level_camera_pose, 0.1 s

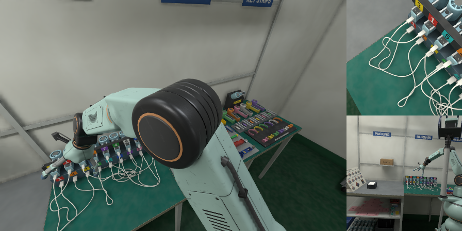R -397 479 320, -55 84 0, 53 35 77, 142, tips 0 -92 140, 79 46 141, -79 46 141. Base. Camera 731, 0 59 81, 100 0 0
R401620330445584500553535577142t500500500i500500500m500500500 B500500500

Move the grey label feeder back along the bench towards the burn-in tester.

R395626323455589494532522592142i501500500m499501499
